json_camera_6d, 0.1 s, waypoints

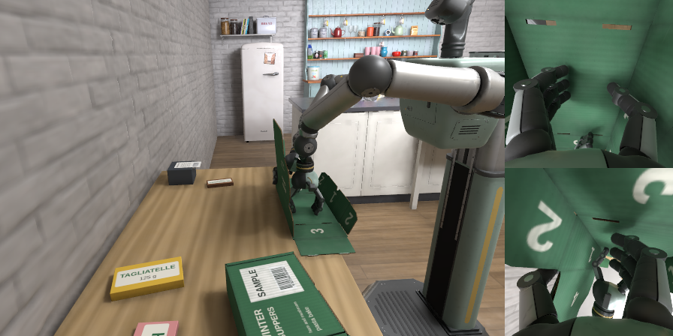R 133 68 1250, -34 80 -49, 93 36 -5, 68, tips 0 -45 145, 23 41 146, 0 41 146, -23 41 146. L 184 144 1128, 4 94 34, -100 5 -2, 58, tips 0 38 145, 23 -38 147, 0 -38 147, -23 -37 147. Base. Camera 541, -3 -94 -34
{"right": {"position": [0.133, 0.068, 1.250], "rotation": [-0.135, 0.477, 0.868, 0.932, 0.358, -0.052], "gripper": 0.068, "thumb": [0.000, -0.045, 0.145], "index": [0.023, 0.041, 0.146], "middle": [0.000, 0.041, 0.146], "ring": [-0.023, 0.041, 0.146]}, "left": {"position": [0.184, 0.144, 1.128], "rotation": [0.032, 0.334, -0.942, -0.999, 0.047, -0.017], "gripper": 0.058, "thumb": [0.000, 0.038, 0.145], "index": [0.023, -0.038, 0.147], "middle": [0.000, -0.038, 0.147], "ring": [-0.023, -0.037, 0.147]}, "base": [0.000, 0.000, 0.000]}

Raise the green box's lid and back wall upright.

{"right": {"position": [0.135, 0.079, 1.252], "rotation": [-0.206, 0.456, 0.866, 0.901, 0.433, -0.014], "gripper": 0.051, "thumb": [0.000, -0.034, 0.145], "index": [0.023, 0.042, 0.146], "middle": [0.000, 0.041, 0.147], "ring": [-0.023, 0.041, 0.147]}, "left": {"position": [0.186, 0.151, 1.132], "rotation": [0.034, 0.337, -0.941, -0.999, 0.043, -0.021], "gripper": 0.059, "thumb": [0.000, 0.039, 0.145], "index": [0.023, -0.038, 0.146], "middle": [0.000, -0.038, 0.147], "ring": [-0.023, -0.038, 0.147]}, "base": [0.000, 0.000, 0.000]}
